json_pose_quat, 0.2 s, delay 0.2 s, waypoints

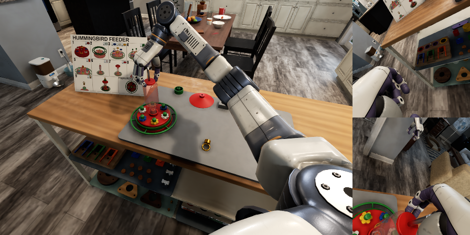R 631 -252 220, 5 3 -100, -11 99 3, 37, tips 16 18 124, 23 69 125, 6 70 125, -10 43 56, -22 42 51. L 449 340 76, 8 -4 -100, -90 42 -9, 23, tips 17 -20 106, 16 -73 108, 6 -44 74, -10 -40 66, -21 -39 59. Base. Head -33 44. Camera 118 -45 545, 61 -39 -69, -54 -84 0
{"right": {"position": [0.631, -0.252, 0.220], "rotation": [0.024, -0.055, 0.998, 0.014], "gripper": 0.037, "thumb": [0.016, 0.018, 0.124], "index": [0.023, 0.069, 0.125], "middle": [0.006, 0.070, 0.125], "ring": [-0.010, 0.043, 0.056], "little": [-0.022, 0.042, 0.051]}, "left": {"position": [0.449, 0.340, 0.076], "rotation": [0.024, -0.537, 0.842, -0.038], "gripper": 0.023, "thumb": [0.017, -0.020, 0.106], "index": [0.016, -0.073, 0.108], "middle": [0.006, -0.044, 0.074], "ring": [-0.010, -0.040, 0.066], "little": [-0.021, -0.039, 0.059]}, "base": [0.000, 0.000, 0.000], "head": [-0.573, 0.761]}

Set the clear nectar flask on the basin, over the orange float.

{"right": {"position": [0.632, -0.253, 0.215], "rotation": [0.003, 0.354, 0.935, -0.001], "gripper": 0.022, "thumb": [0.017, 0.043, 0.118], "index": [0.022, 0.058, 0.122], "middle": [0.006, 0.059, 0.121], "ring": [-0.011, 0.043, 0.056], "little": [-0.021, 0.041, 0.052]}, "left": {"position": [0.450, 0.340, 0.076], "rotation": [0.023, -0.537, 0.842, -0.035], "gripper": 0.024, "little": [-0.021, -0.038, 0.060]}, "head": [-0.565, 0.760]}
